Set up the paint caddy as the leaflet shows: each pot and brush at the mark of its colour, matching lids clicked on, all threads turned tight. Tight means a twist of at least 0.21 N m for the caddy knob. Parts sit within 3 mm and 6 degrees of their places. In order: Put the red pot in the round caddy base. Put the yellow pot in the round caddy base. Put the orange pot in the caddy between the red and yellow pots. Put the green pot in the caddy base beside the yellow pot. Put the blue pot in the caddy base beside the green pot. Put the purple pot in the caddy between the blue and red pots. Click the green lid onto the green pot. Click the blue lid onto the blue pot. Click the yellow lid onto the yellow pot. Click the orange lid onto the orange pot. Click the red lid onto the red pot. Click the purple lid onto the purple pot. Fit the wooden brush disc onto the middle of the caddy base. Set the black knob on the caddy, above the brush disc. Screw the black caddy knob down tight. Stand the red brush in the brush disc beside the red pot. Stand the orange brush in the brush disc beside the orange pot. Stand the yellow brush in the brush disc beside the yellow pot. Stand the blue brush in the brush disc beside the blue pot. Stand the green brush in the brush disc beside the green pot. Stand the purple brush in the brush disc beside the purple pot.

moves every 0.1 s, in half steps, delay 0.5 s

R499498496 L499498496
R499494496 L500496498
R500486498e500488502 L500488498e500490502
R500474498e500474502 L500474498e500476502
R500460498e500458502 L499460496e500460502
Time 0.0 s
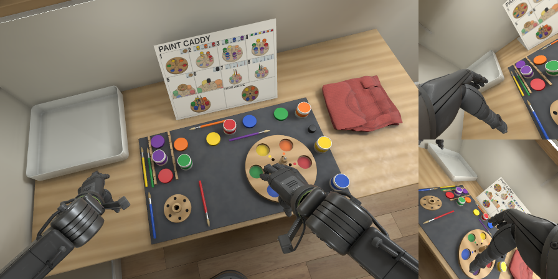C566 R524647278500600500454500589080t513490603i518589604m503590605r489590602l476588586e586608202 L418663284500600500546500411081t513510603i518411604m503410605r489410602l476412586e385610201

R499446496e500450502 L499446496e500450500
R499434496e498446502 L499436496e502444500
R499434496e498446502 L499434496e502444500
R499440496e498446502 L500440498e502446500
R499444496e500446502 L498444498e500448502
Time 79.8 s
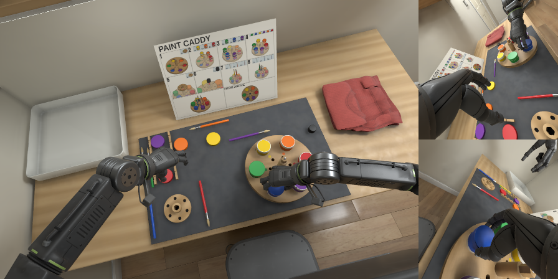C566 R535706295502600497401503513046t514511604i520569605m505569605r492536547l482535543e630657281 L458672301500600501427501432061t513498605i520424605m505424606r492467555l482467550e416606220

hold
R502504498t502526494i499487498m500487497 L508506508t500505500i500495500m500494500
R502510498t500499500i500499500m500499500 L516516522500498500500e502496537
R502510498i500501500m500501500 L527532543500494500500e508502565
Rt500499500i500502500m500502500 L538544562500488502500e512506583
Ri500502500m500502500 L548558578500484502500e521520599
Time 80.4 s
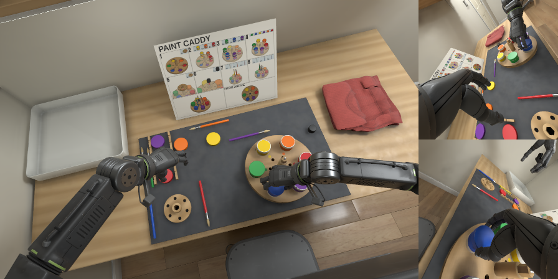C566 R535705295503600497401503513045t513511604i520569605m505569605r492536547l482535543e630657281 L458672301500600501427501432061t513498605i520424605m505424606r492467555l482467550e416606220

R502496498t500499500i500503500m500502500 L554566590502478500500e531526609
R502482498t500491499i499508500m500508500r500498502l500499503 L558570597502476500500
R506468499t499490499i499511500m501511500r500499503 L560572599502474500500
R526452502500502500500t499493500i499507500m501507500r500498505l501498503 L560574599502474500500
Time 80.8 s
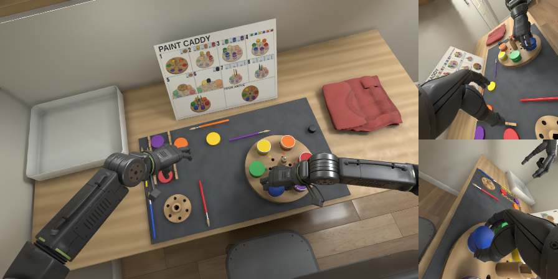C566 R535706295502600497401503513050t513507604i521570605m504571605r492536547l482535543e630657280 L461675306501600500428501431071t513503605i520419606m505418606r492467555l482467550e416606225

R552444505502504500500t499499501i500501500m501502500r500500504l501499504 L558576597502476500500
R586448511502506502500i500497500m500498500r500500502 L554574588504478501500
R612458514502508502500m500497500r500500502 L549572576504480501500
R626470522500510502500l500500502 L538566560504484501500
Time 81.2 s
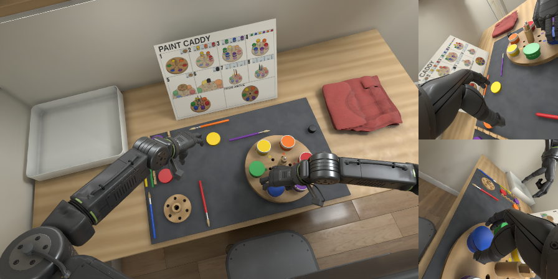C566 R535705295503600497401503513061t514503604i520577605m504577605r492535548l482534544e630657280 L470687322500600499437500422072t513503605i520419605m505418606r492467555l482467550e421609244

R631476529500510500500r500500502 L527560543502488500500
R627478545500510500500 L515548524
R618478561502510500500r500500501 L506536510
R605480579502512500500 L500520502
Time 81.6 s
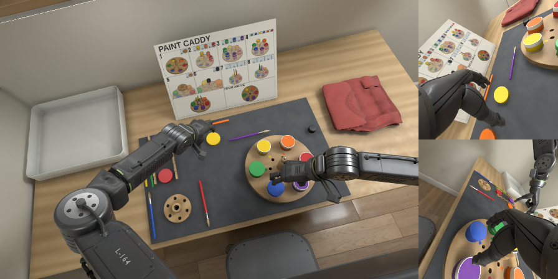C566 R545696296502600498401502516068t512499605i520579605m505580605r492535553l482533549e638651280 L479700338500600499448499414072t513503605i520419605m505418606r492467555l482467550e432618261

R595480591502512500500
R579480595502510500500
R568482591502508500500
R554484580502506500500
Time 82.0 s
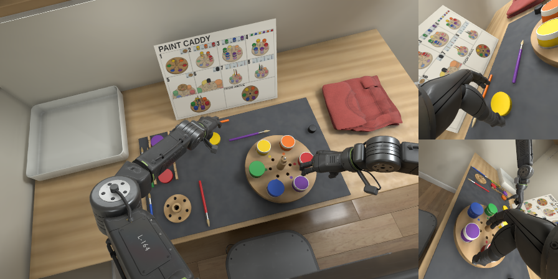C566 R567692302501600498402501521066t512500605i520579605m505579605r492534555l482533550e655635274 L484710345500600499454500411072t513503605i520419605m505418606r492467555l482467550e442626269

R543488563
R531490546 L500498498
R520492529500502500500
R511496517
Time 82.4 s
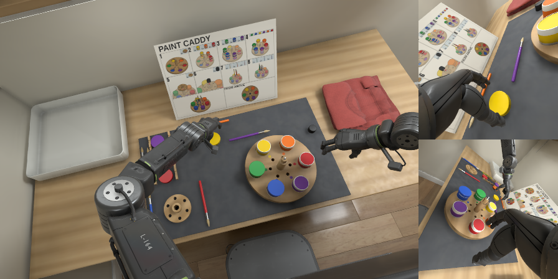C566 R582689318500600499404500527066t512500605i520579605m505579605r492534555l482533550e662624271 L484712345500600500454500411072t513503605i520419605m505418606r492467555l482467550e443628269

hold
R500498500
hold
hold
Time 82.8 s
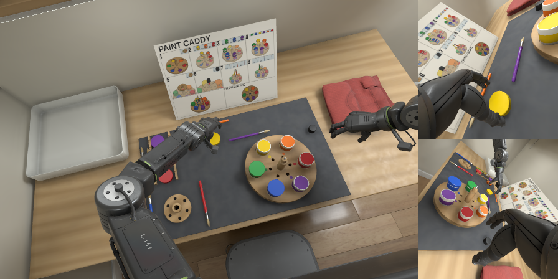C566 R589687328500600500404500529066t512500605i520579605m505579605r492534555l482533550e662622272 L484712345500600500454500411072t513503605i520419605m505418606r492467555l482467550e443628269

hold
hold
R498500498 L497500497
Le502496502
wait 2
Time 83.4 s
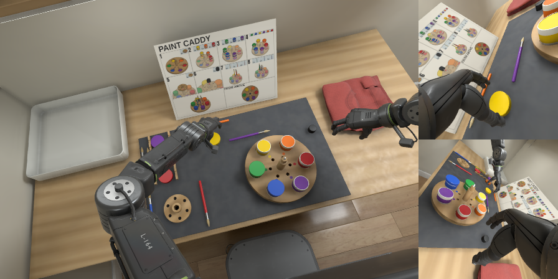C566 R591687330500600500405500530066t512500605i520579605m505579605r492534555l482533550e661623273 L484712346500600500454500411072t513503605i520419605m505418606r492467555l482467550e443628270

R498498498 L501498496
hold
hold
L499512496t500496500i500504500m500504500
L499526494
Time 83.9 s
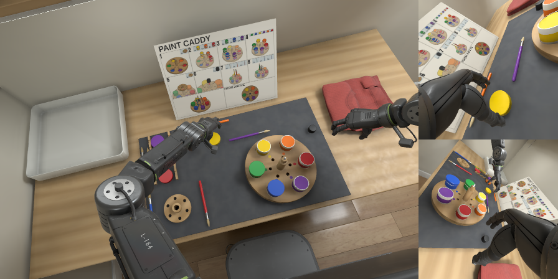C566 R591687330500600500405500530066t512500605i520579605m505579605r492534555l482533550e661623273 L483712346500600500454500411072t513503605i520419605m505418606r492467555l482467550e443627270

L501536494i500504500m500504500
L501534496t500497500i500504500m500505500
L501526496t500497500i500504500m500505500
L500516498t500497500i500504500m500505500
Lt500497500i500504500m500505500
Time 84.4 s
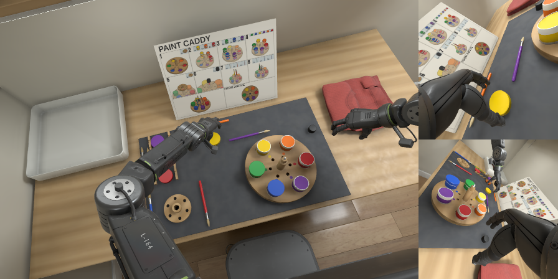C566 R590687330500600500405500530066t512500605i520579605m505579605r492534555l482533550e661623273 L483712345500600500454500411070t513502605i520420606m505419606r492467555l482467550e443627270

Lt500497500i500504500m500505500
Lt500497500i500505500m500505500
Lt500497500i500505500m500505500
Lt500502500i500505500m500500499
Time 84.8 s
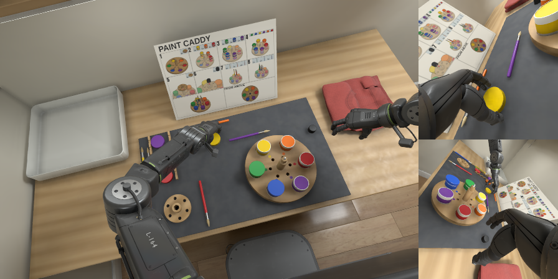C566 R590687330500600500405500530066t512500605i520579605m505579605r492534555l482533550e661623273 L483718345500600500454500411059t513497605i520426605m505425606r492467555l482467550e445631270

Lt500493500i499503500m500504499
Lt501473496i499511498m500512497r500499498l500500498
Lt503456488i498519496m500520494r500500497
L499492496t504453484i498522494m500523492l501500498
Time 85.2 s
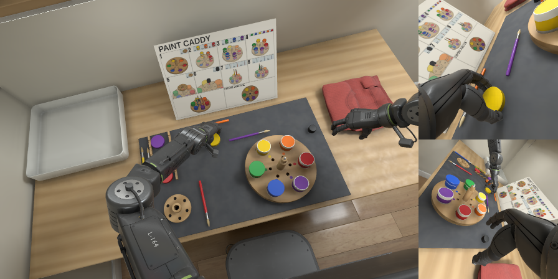C566 R590687330500600500405500530066t512500605i520579605m505579605r492534555l482533550e661623273 L483719345500600500454500411051t513495605i520431605m505431606r492467555l482467550e446632270

L501478496t504453483i498525493m499525491r500500498l501499498
L511462494500500502500m499526491r500500498
L529450488498502502500r500500498l500500498e487470503
L555442482495500503500r500500498l500500498
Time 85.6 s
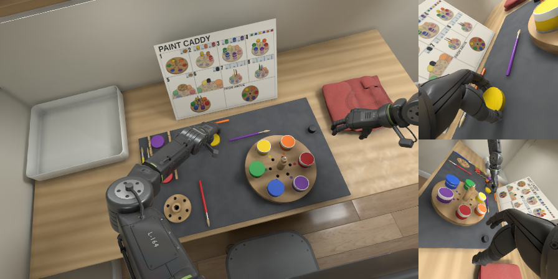C566 R590687330500600500405500530066t512500605i520579605m505579605r492534555l482533550e661623273 L483719345500600500454500411047t513493605i520434605m505433605r492466554l482467549e446632270

L582442473491500504500
L599444471491500504500t505453482m499525491r500500498l500500498
L610448467489500506500
L614452466489500506500
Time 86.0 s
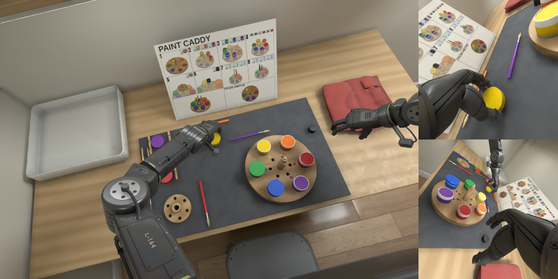C566 R590687330500600499405500530066t512500605i520579605m505579605r492534555l482533550e661623273 L484715345499600500454500411046t513492605i521434605m505433605r492466551l483466547e445630270

L614458466489500506500r499499499l500499499e547488539
L610466467491500504500e553490540
L601474469491502504500
L584488474
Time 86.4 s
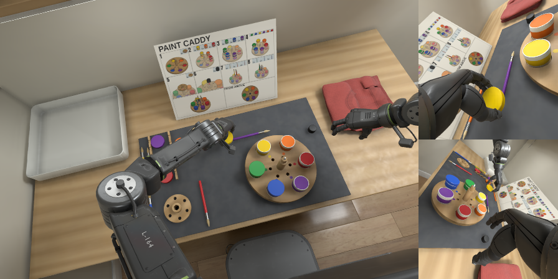C566 R590687330500600499405500530066t512500605i520579605m505579605r492534555l482533550e661623273 L498706341497600495454495411046t513492605i522435605m506433605r492466549l482467544e444626271

L564506477496500501500t505453482i496524493r500499499l500499499
L540520484498500502500
L521522490498500500500
L508518493
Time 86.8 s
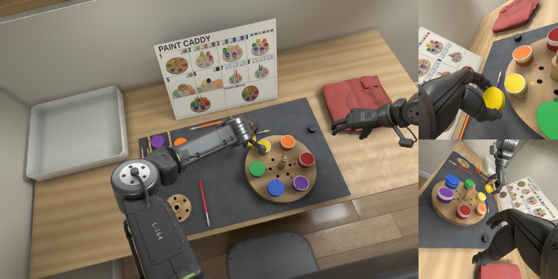C566 R591687330500600500405500530066t512500605i520579605m505579605r492534555l482533550e661623273 L517699335494599489454488412046t513492605i522434605m506433605r491466548l482466543e451625277

L501510496
hold
hold
hold
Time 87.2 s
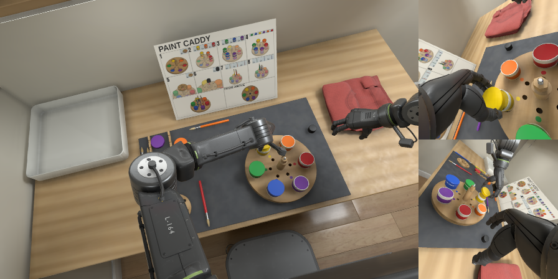C566 R591687330500600500405500530066t512500605i520579605m505579605r492534555l482533550e661623273 L528700332492599486454484412046t513492605i521434605m506433605r491465547l482465542e459626281

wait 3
L500502500
L502504502
L502504502
L502504502500500498500
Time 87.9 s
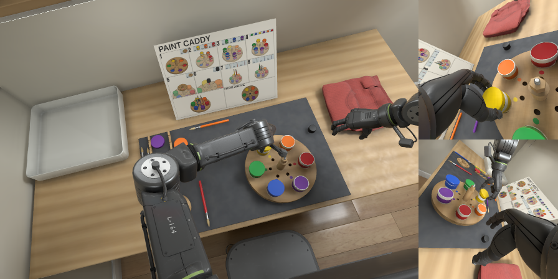C566 R591687330499600500405500530066t512500605i520579605m505579605r492534555l482533550e661623273 L529702332493599486454484413046t514492605i521434605m505433605r491465547l482465542e460628281

L500506502
L500508500
L497508493
L496506489
L494504489507500495500
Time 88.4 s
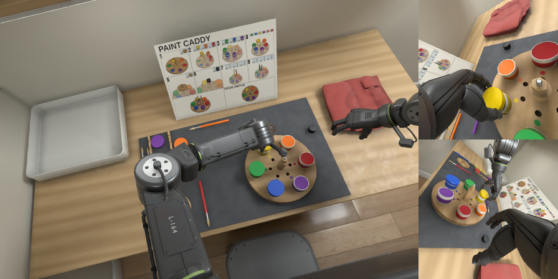C566 R591687330499600500405500530066t512500605i520579605m505579605r492534555l482533550e661623273 L529703332493599486454484413046t514492605i521434605m505433605r491465547l482465542e461628282

L494504490514500493500
L495506493521500488500
L495508493523500489500
L499514496516500491500
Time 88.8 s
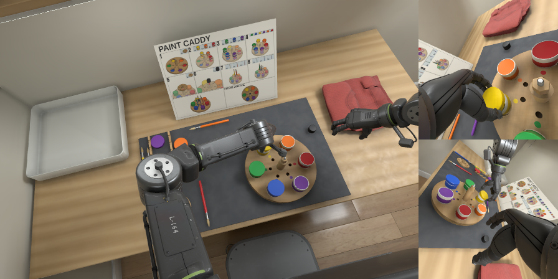C566 R591687330499600500405500530066t512500605i520579605m505579605r492534555l482533550e661623273 L529704332494599486454485413046t514492605i521434605m505433605r491465547l482465542e461629281

L498518498
L500520500
L498524498e508510500
L498524498500500500500e508508500
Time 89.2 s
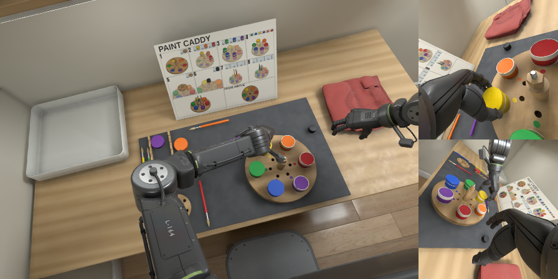C566 R591687330499600500405500530066t512500605i520579605m505579605r492534555l482533550e661623273 L529705332498600494453494412046t514492605i521434605m505433605r491465547l482465542e458631279

L498520498e506506501
L498508498
L497498497
L497490497
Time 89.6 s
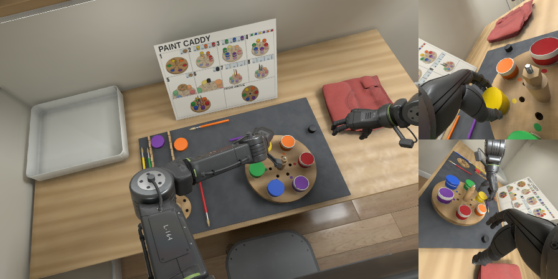C566 R591686330499600500405500530066t512500605i520579605m505579605r492534555l482533550e661623273 L529707332501600500453500412046t514493605i520435605m505434604r491465547l482465542e457635276

L498486498
L498484498
L498484498
hold
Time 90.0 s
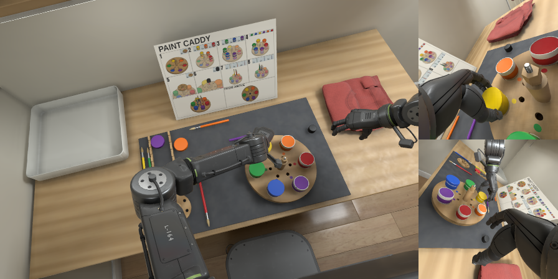C566 R591687330499600500405500530066t512500605i520579605m505579605r492534555l482533550e661623273 L529707332501600500453500412046t514493604i520436605m505434604r491465547l482465542e457635277

hold
hold
hold
L498504498t501474496i499512498m500512497
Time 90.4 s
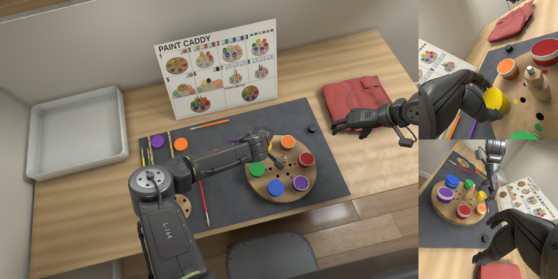C566 R591687330500600500405500530066t512500605i520579605m505579605r492534555l482533550e661623273 L529706332501600500453500411046t514493604i521435605m505434604r491465547l482465542e456634277

L499510496t500501500i500501500m500501500
L499510496i500499500m500499500
Lt500501500i500498500m500498500
L500500498i500498500m500498500
L500494498t500501500i500498500m500498500
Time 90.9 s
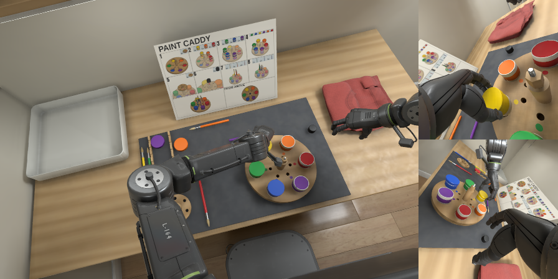C566 R591687330499600499405500530066t512500605i520579605m505579605r492534555l482533550e661623273 L529705332501600500453500412046t514493604i521435605m505434605r491465547l482465542e456633277

L498482498t500506499i499492500m500492500r500500502l500501503
L494468499t500508499i499487500m500487500r500501503l500501502
L471460502500496500500t499507500i499487500m500488500r500501506l501502505
L441460505500492500500t499503500i500493500m500494500l500501502e459466489
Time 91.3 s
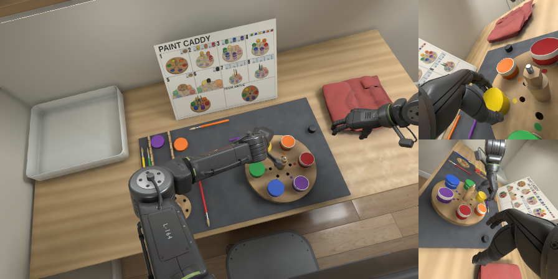C566 R591687330499600500405500530066t512500605i520579605m505579605r492534555l482533550e661623273 L529707332501600500453500412052t514497604i521433605m505432605r491465547l482465542e456634276

L408472508500490500500t499500500i500498500l501502503e444466475
L385484511500488500500t500498500r500500502l501501502e436468465
L372498513500484500500r500500502e436476457
L368504514500482500500l500500501e442480456
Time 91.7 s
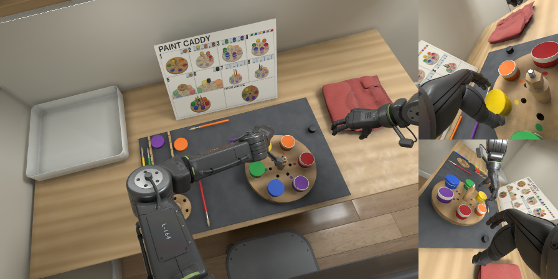C566 R591687330499600499405500530066t512500605i520579605m505579605r492534555l482533550e661623273 L529703332501600500453500411068t514503604i520422605m505422605r492466549l481466545e456633277

L366508513500480500500r500500501l500500501e448484456
L366510513500480502500e456484459
L366512513500480502500e461484463
L366514513500480502500l500499501e467484466
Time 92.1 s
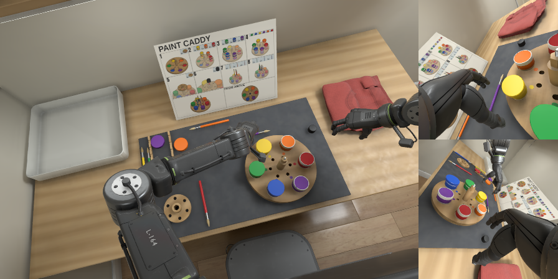C566 R590687330499600499405500530066t512500605i520579605m505579605r492534555l482533550e661623273 L513699334501600500459500409073t513503604i520418605m506418605r492466554l482468548e447628273

L366514513502480502500e472488469
L368516512502482502500e479488477
L379520512502484500500
L393524511500486500500
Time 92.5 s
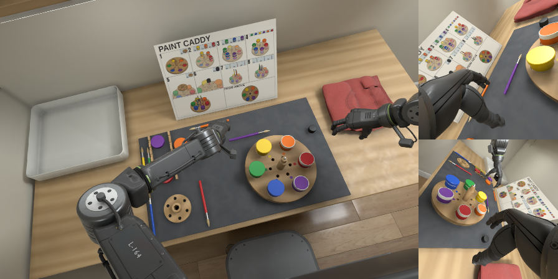C566 R590687330499600500405500530066t512500605i520579605m505579605r492534555l482533550e661623273 L490700336501600500470500405072t513503604i520418605m506418605r492466555l482468549e437625265

L414530508500490500500
L438534505500492502500
L463532502
L482528500
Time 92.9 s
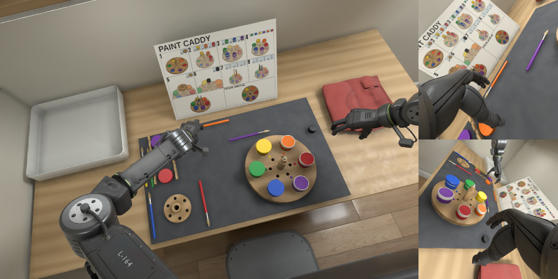C566 R590687330500600500405500530066t512500605i520579605m505579605r492534555l482533550e661623273 L468703339500600500481500402072t513503604i520418605m506418605r492466555l482467550e432622260

L494516499
hold
hold
L500500498
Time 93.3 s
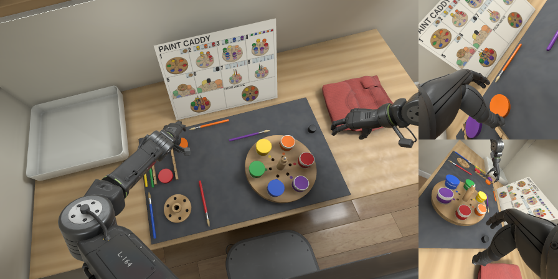C566 R590687330500600500405500530066t512500605i520579605m505579605r492534555l482533550e661623273 L454709341500600500487500401072t513503604i520418605m506418605r492466555l482467550e431622259

hold
hold
L500514498t500493500i500505500m500505500
L502528498500502498500
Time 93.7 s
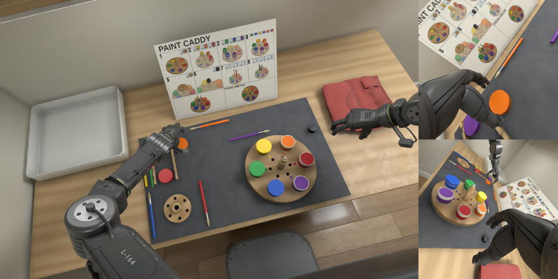C566 R590687330500600500405500530066t512500605i520579605m505579605r492534555l482533550e661623273 L452712341500600500487500401072t513503604i520418605m506418605r492466555l482467550e432624259

L502536498t500493500i500505500m500505500
L500534498t500493500i500505500m500505500
L500526498502500500500t500493500i500506500m500505500
L501516496t500494500i500505500m500505500
Lt500495500i500505500m500505500
Lt500499500i500501500m500500501
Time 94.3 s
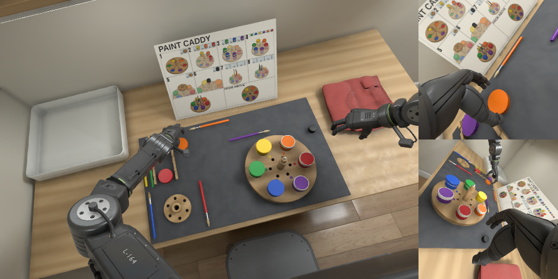C566 R590687330500600500405500530066t512500605i520579605m505579605r492534555l482533550e661623273 L452714341500600500487500401064t513498604i520422605m505422605r492466555l482467550e433625260

Lt501482498i499509500m500508499r500500499l500500499
Lt503465491i499517498m499517496r500500497l500500498
Lt505454482i498524496m499523493l501500498
Li498524495l501500498
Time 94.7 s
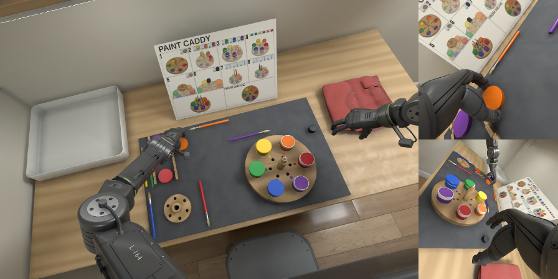C566 R590687330500600500405500530066t512500605i520579605m505579605r492534555l482533550e661623273 L452719341500600500486500401051t513491604i520428605m505427605r492466555l482467550e436628261

Lt505455481i498526494m500525492r500500498l501500498
Lr500500498
L500496498r500500498l500500498
L500482498
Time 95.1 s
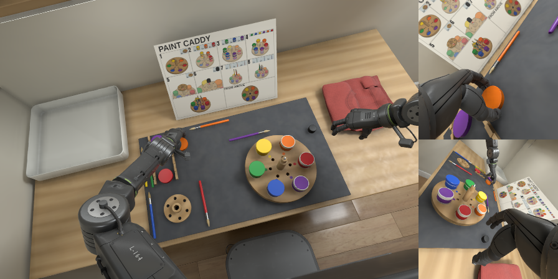C566 R590687330500600500405500530066t512500605i520579605m505579605r492534555l482533550e661623273 L452719341500600500487500401047t513489604i520430605m505429605r492466553l482467549e436629261

L515466497500502500500r500500498l500500498
L540452497498504500500e488476497
L571450493498506500500e493480503
L598454493496508501500m499524493r500499498l500499499e504486511
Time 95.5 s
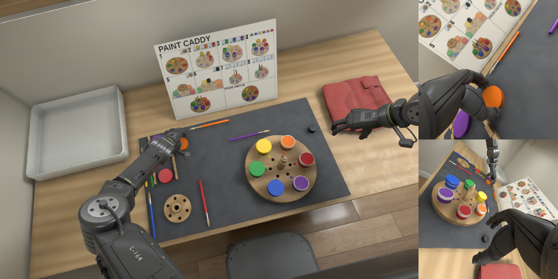C566 R590687330500600500405500530066t512500605i520579605m505579605r492534555l482533550e661623273 L452719341500600500487500401046t513488604i521430605m505429605r492466551l483467547e436628261

L617460491496510501500e514492521
L627466491496512501500e524500530
L631472492494514501500
L631476492493516503500r500499499l500499499
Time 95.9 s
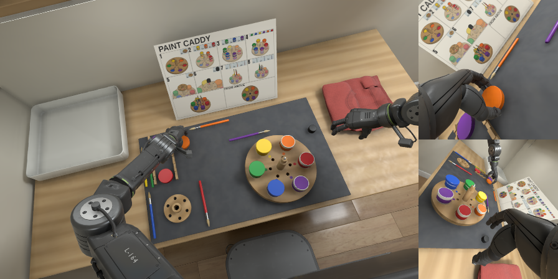C566 R590687330500600500405500530066t512500605i520579605m505579605r492534555l482533550e661623273 L455715341500600500486500401046t513488604i521431605m505429605r492466549l482467545e434626260

L629476492493516503500
L631476490494516501500
L631476490494516501500e558500552
L631478490494516501500e564496553
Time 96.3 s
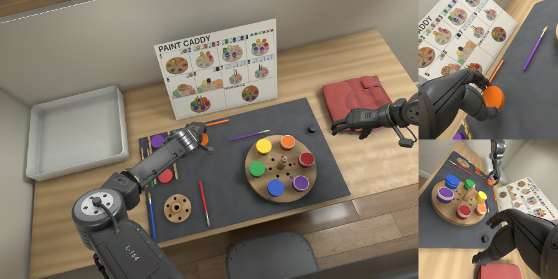C566 R590687330500600499405500530066t512500605i520579605m505579605r492534555l482533550e661623273 L476707340499600497479497402046t513488605i521431605m505429605r492465548l482466544e435625263

L629476492494516501500e572496555
L629478490494514501500e579498552
L629478490494514501500
L629480490493514503500
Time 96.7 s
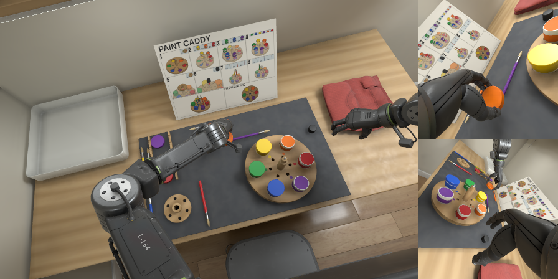C566 R590687330500600500405500530066t512500605i520579605m505579605r492534555l482533550e661623273 L498703339497600493470493405046t513488605i521431605m505429605r492465547l482465543e442626270

L623484490496512501500
L615492491496510501500
L596502493498508500500
L573514494498506500500e570510516
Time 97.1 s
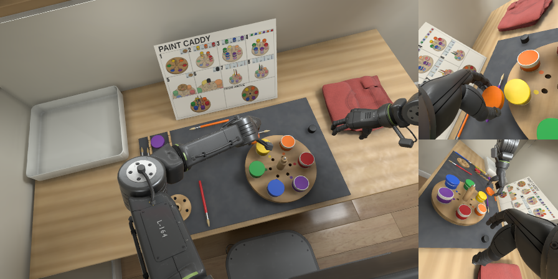C566 R591687330500600499405500530066t512500605i520579605m505579605r492534555l482533550e661623273 L521700337496599490462489408046t513488605i521431605m505430605r492465547l482465543e454625279

L548524494e552514507
L524526495
L509520496
hold
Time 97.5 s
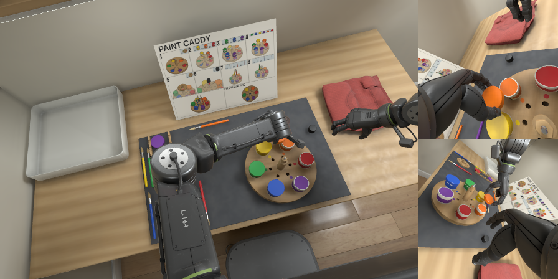C566 R591687330500600500405500530066t512500605i520579605m505579605r492534555l482533550e661623273 L542698336494599486456485412046t513488605i521431605m505430605r492465547l482465543e469626286

L498504498
hold
hold
hold
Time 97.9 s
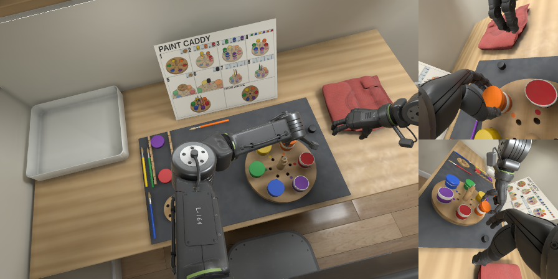C566 R591687330500600500405500530066t512500605i520579605m505579605r492534555l482533550e661623273 L550701336493599486454484413046t513488605i521431605m505430605r492465547l482465543e479628287

hold
hold
L498500498498500502500
L498504498496500501500i496526494m501524493r499499500
L498506498496500501500
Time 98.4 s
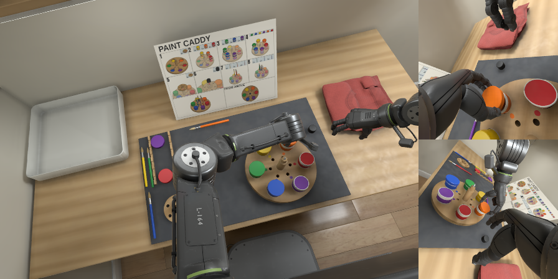C566 R591687330499600500405500530066t512500605i520579605m505579605r492534555l482533550e661623273 L550703336494599486454485413046t513488605i521431605m505430605r492465547l482465543e479629287

L497508495
L495506493
L494504490
L494504490507500497500
L494504490514500493500
L496506491521500490500
